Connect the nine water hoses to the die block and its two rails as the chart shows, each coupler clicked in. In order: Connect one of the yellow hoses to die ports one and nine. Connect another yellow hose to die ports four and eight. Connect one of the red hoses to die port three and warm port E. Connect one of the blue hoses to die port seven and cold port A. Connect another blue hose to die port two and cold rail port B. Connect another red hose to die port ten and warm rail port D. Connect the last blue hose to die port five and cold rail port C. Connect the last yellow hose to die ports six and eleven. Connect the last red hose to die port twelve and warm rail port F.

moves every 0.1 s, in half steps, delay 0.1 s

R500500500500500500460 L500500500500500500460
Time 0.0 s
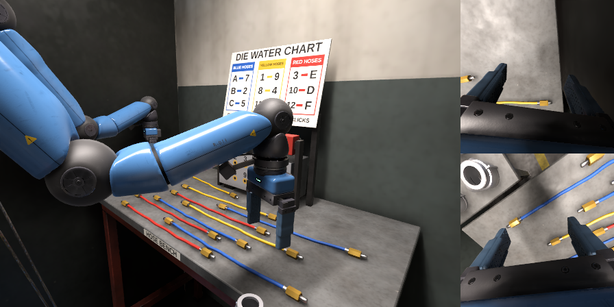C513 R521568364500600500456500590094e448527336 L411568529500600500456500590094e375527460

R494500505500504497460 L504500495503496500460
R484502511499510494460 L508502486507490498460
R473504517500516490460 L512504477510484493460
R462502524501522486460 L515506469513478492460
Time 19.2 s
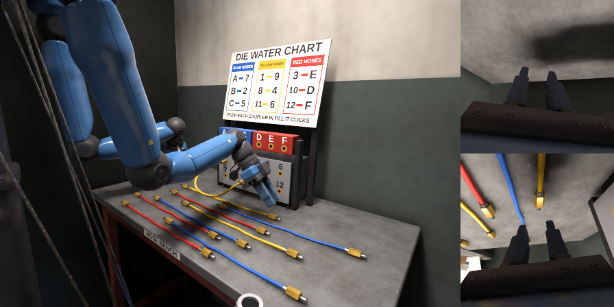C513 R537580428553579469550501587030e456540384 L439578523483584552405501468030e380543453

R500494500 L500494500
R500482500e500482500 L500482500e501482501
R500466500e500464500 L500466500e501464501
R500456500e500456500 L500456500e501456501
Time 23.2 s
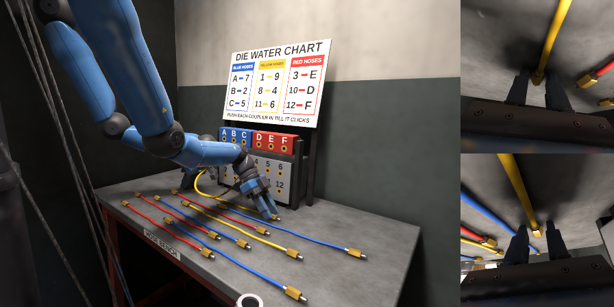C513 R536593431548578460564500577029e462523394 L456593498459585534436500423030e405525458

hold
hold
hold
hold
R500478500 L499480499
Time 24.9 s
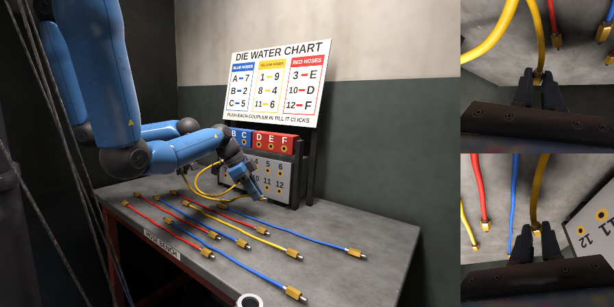C513 R525578437553585499521489597018e447530374 L455572484479580556405498468018e388529450

R497486521513468502500 L526464469501534504500
R496486520513470502500 L532466469501534507500
R496484522514470501500 L537468470501534507500
R497482524515468502500 L543474470503536506500
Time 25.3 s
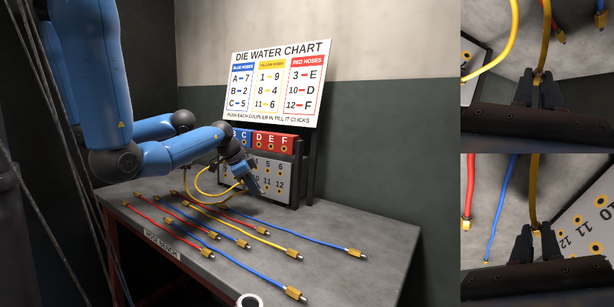C513 R524575442550584520497479598018e445530369 L461564477492579561400494495018e387530449

R497482524514468501500 L548480473503536506500
R497482524516470499500 L551488476500534506500
R496480522516470499500 L554496479498534507500
R494480524516470499500 L556508488500534508500
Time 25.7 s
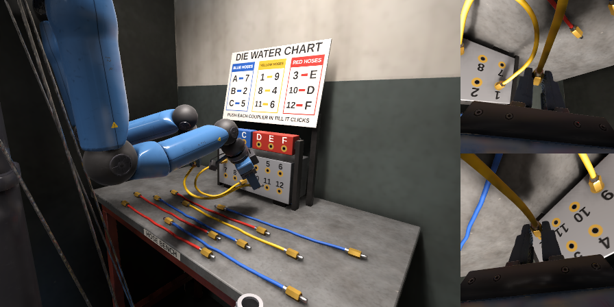C513 R524571447542581541474468591018e443530367 L472560471505578562403489521018e391529447

R493480525516470499500 L557518495500534508500
R491480526516468499500 L556530503498534510500
R489480526516468499500 L554542513498534510500
R484482530516468499500 L554552524498534510500
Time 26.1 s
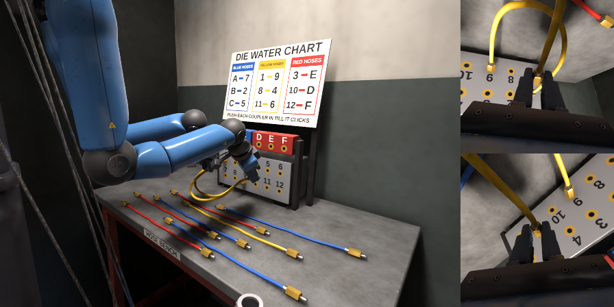C513 R522566454529574561451457576018e444530367 L486567471516579559415481548018e398527447

R481484533516470499500 L552558531499532511500
R481488533513474499500 L548552535499526511500
R487492530510480499500 L539542535500520508500
R497496524506488500500 L530526527
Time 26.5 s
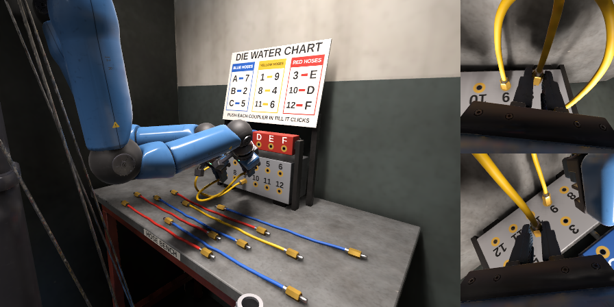C513 R518564460517568571438451562018e445530368 L496577477520581555427475563018e403526448

R506496519 L519510521500504500500
R505498512 L509502510
L501500501500500500500
hold
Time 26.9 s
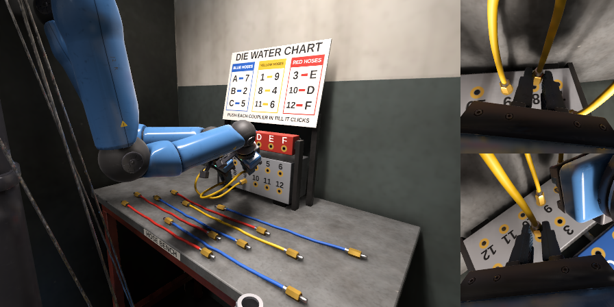C513 R519563464515567573436450559018e448530371 L499580481521581554429474566018e407524449

hold
L500498500
hold
R504500504 L505500506
R512500511 L512500513
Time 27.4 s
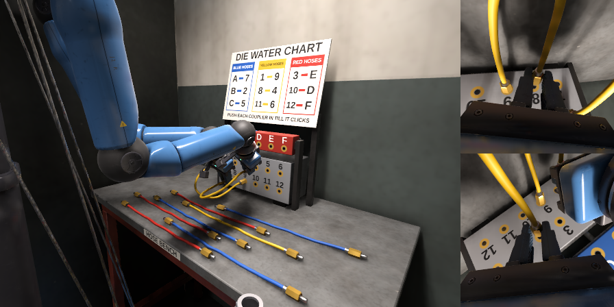C513 R519563464515567573436450559018e448530371 L499580481521581555429474566018e407524449

R516500515500498500500 L516500518
R515500516 L515500516
R513500515 L512500513
R512498513 L511498512
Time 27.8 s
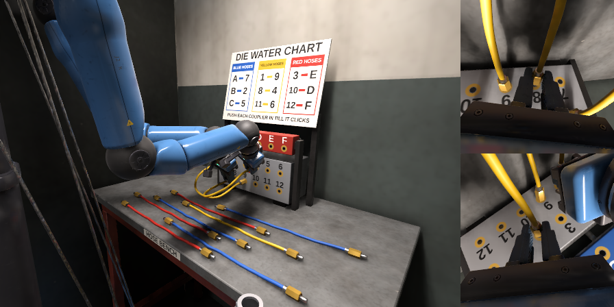C513 R522564467514567573436450558018e452529373 L502580484521581555429474566018e411523450

R511498509 L509498510
hold
hold
L513498515
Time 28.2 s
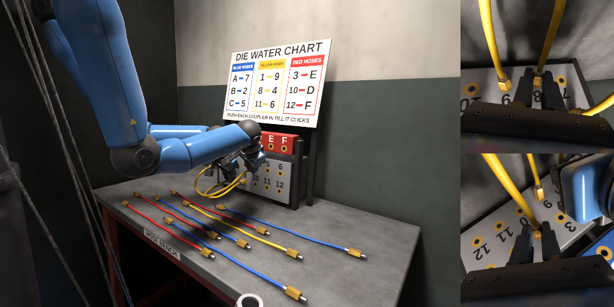C513 R522564468513567573436450558018e453529375 L503580485520582554429474566018e412522451

L516498518
L520498522
L524498527
R508500506
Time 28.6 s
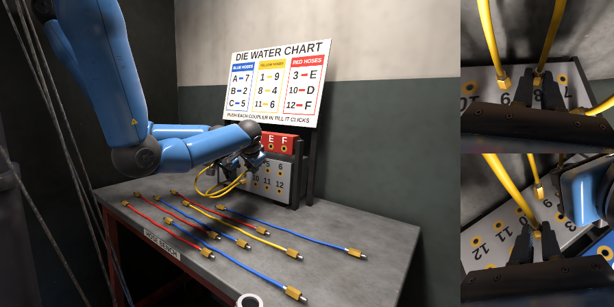C513 R523564468514567573436450558018e454529375 L504580487520582554429474566018e414521452

R508500509
R513500512 L515498516
R519500518 L511498512
R523500523 L508498509
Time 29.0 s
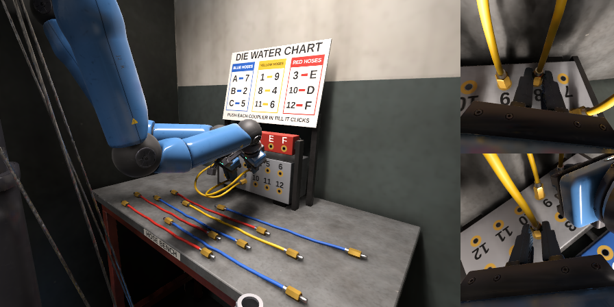C513 R523563468513567573436450558018e454529376 L504580487519582553429474566018e415521452

R524500524 L507498507
R520500520
hold
hold
